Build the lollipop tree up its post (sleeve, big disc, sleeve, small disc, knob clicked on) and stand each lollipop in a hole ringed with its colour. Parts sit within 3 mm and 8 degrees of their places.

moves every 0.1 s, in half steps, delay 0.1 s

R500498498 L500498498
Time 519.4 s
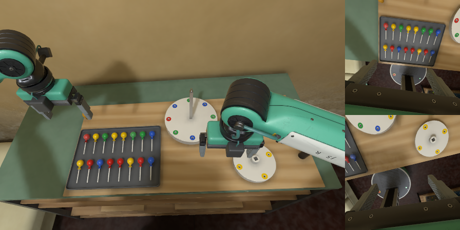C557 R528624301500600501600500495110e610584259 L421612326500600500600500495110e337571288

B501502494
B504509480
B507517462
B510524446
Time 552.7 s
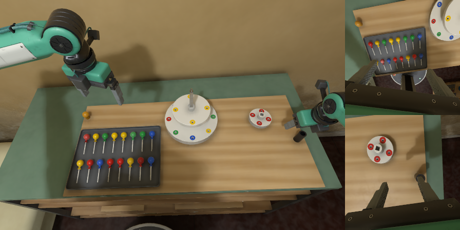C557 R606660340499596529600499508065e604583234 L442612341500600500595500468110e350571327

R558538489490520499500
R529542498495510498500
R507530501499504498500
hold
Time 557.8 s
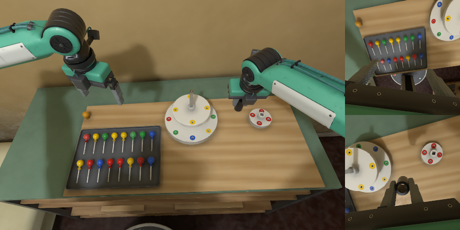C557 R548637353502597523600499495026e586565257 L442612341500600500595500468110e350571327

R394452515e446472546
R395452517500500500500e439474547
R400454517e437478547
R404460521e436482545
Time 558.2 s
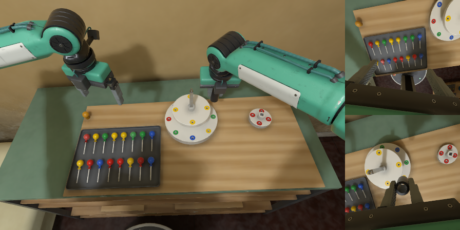C557 R526628357501597523600499496026e575558266 L442612341500600500595500468110e350571327

R414468527e437488544
R437488535
R463504536
R486506524
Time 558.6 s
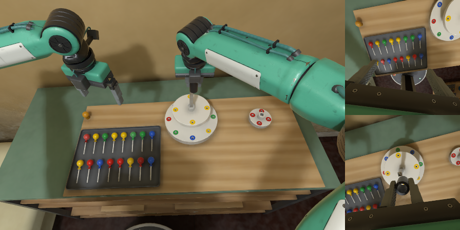C557 R510623364502597523600499496026e563555275 L442612341500600500595500468110e351571327

R498500508
hold
hold
hold
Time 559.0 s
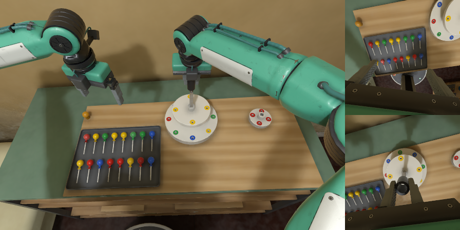C557 R509624366501597524600500496026e560557277 L442612341500600500595500468110e350571327

R501500497
R502502499
R503506498
R503508498
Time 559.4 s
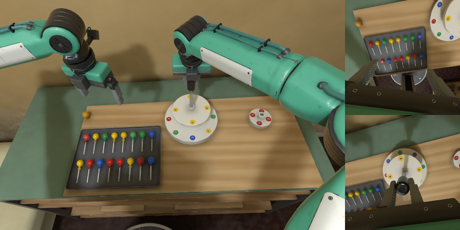C557 R509624367501597524600500496026e560557277 L442612342500600500595500468110e350571327

R503510498
R503510498
R503510498
R502510499498500501500
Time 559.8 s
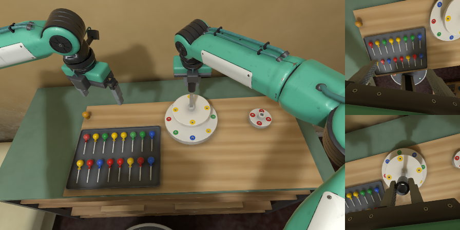C557 R510627367501597524600500496026e561558278 L442612342500600500595500468110e350571327

R501510497
R501510497500500500500
R501510497
R501510497
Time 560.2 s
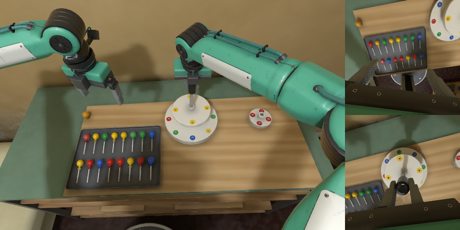C557 R510629367501597523600500496026e561559278 L442612342500600500595500468110e350571327

hold
R503502496
hold
hold
R503524496e493508508
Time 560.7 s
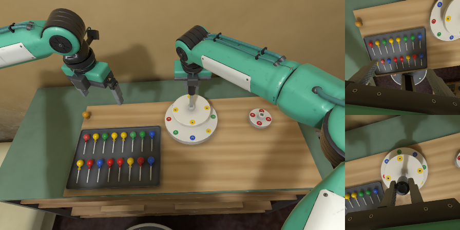C557 R510631367501597523600500496026e561560278 L442612342500600500595500468110e350571327

R503554496
R503574496
R503578496
R503568496e495534516
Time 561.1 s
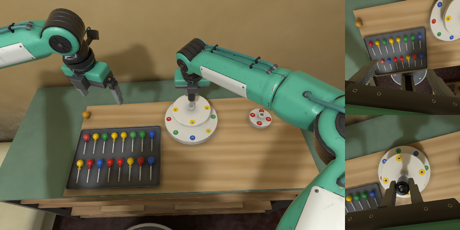C557 R510642367501597523600500496026e561564280 L442612342500600500595500468110e350571327

R503550496e493524513
R503526496
R503512496500500500517
hold
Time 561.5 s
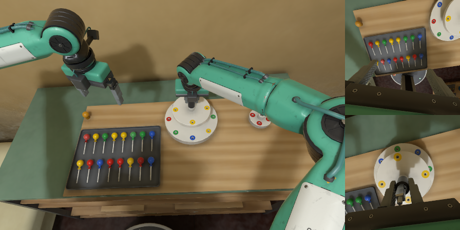C557 R510651367501597523600500496026e561568282 L442612342500600500595500468110e350571327

hold
hold
R501492497
R500468491
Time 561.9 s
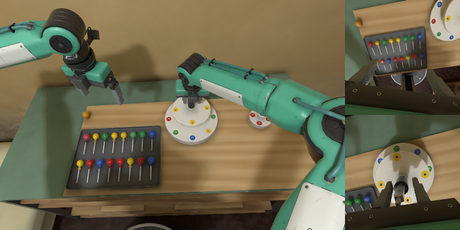C557 R510651367501597523600500496043e561569282 L442612341500600500595500468110e350571327

R500436484500500500505
R498408476e506454478
R505396472500502500500e509448470
R538414477504506500500e527462462
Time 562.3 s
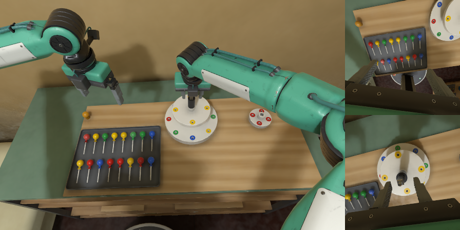C557 R510637364501597523600500496048e562563279 L442612342500600500595500468110e350571327

R575450483506510499500e545484457
R605488492509514500500e555500456
R614516496509514500500e557514459
R617532497511516499500e555522463
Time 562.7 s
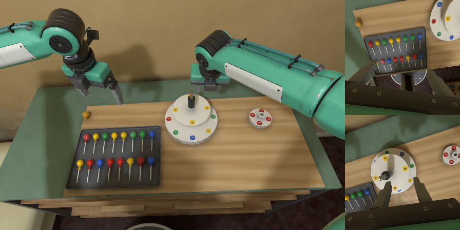C557 R526630361504596528599500488048e571557269 L442612341500600500595500468110e350571327

R613540497510516497506e550526466
R608548497510514497500e545532470
R606552498510514497500e542536472
R604558497510514497500
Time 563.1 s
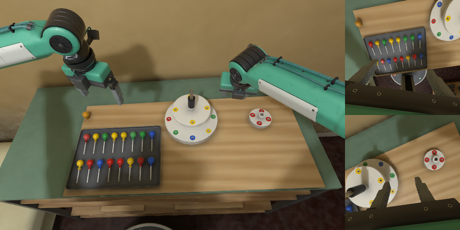C557 R549638361508594534598499478054e582562261 L442612341500600500595500468110e350571327

R602562498508514498510e542560477
R598564499508512498500e539566480
R595568498510512497500e530554484
R583570502510512497500e520550491
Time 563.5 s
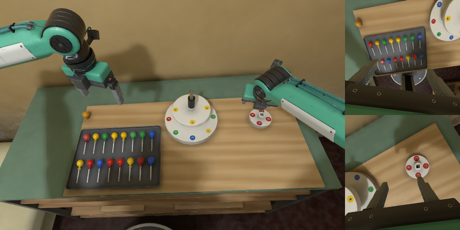C557 R570652360513591538595500469064e590572255 L442612341500600500595500468110e350571327

R568570503505510497500e517564497
R546564509503506498500
R525556511
R508532510
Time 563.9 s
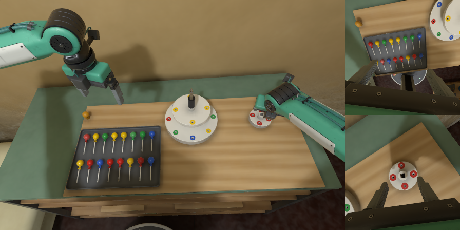C557 R583666362517590541593500463064e594583254 L442612341500600500595500468110e350571327

hold
hold
hold
hold
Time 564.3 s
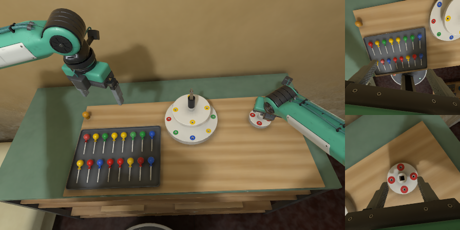C557 R584669363517590541593499463064e594586255 L442612341500600500595500468110e350571327

hold
R500522504500500500488
R501544513500500500475
R503554517
R504544516
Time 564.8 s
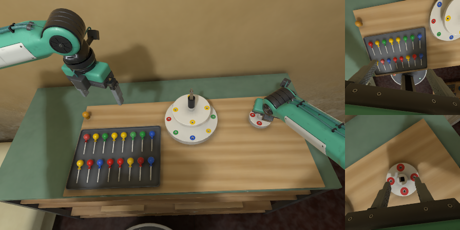C557 R584674364517590541593499463041e593589257 L442612341500600500595500468110e350571327

R502528508503500501500e488520520
R501510502
hold
hold
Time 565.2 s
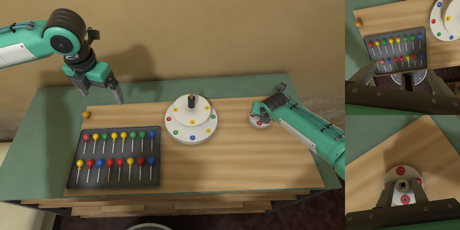C557 R585681367516590541593500463039e591593260 L442612342500600500595500468110e350571327

R499498498500500500460
hold
hold
hold
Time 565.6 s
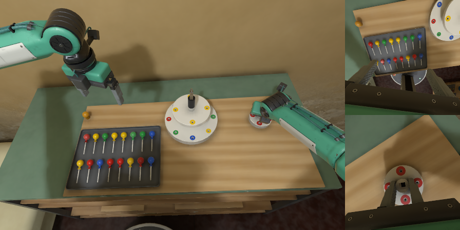C557 R585681367516589542593500463027e591593260 L442612341500600500595500468110e350571327

R499492498
R496468497
R494440497
R479412491500496500500e503456489
R463402486500492500500
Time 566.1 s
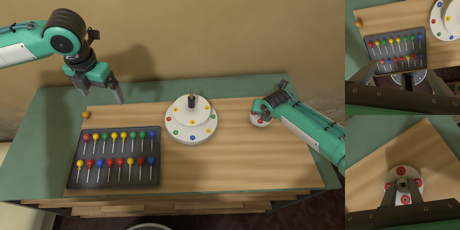C557 R585675367516589542593500463026e592590259 L442612342500600500595500468110e350571327

R459414488500490500500
R466442489500492500500
R480470493
hold
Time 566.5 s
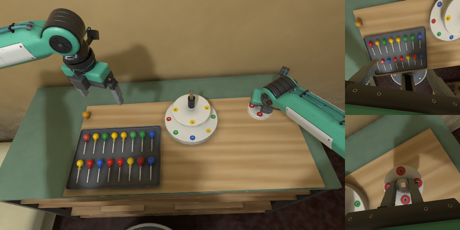C557 R577659364514589543595500469026e593582255 L442612341500600500595500468110e350571327

hold
hold
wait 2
R501498497
hold
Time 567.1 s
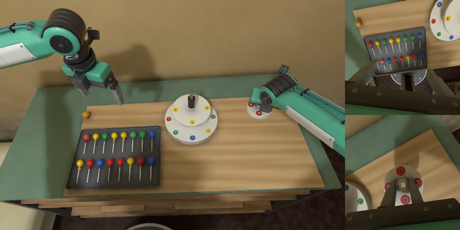C557 R576657364514589543595500469026e593581255 L442612341500600500595500468110e350571327

hold
hold
R485478494500496500500
R469458490499494498500
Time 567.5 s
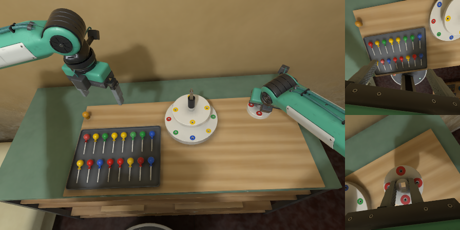C557 R577657364514589543595500469026e593581255 L442612341500600500595500468110e350571327

R448434485499490498500e493466499
R429422484500486500500e490458499
R414420486500484500500e486460503
R408428487500484500500e481464511
